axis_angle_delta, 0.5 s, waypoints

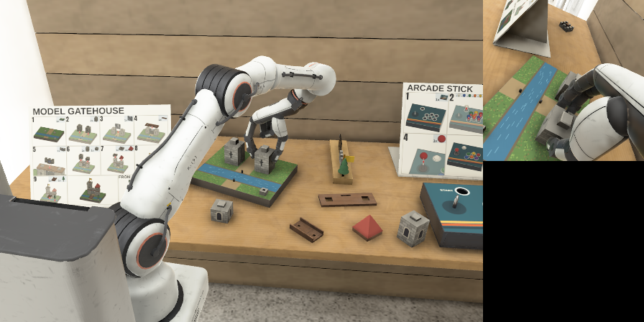R 651 -166 87, -15 4 -99, 26 96 0, 45, tips 22 32 176, 34 98 178, 9 98 178, -14 61 79, -31 59 72. Base. Camera -521 -351 794, 83 18 -53, 21 -98 -1

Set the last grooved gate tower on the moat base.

position: 0.0 0.0 -0.1; rotation: -0.95 0.32 0.00 0.5; gripper: 4.9; thumb: 0.0 -0.2 0.0; index: 0.0 0.3 0.0; middle: 0.0 0.3 0.0; ring: 0.0 0.0 0.0; little: 0.1 0.0 0.0
base: 0.0 0.0 0.0
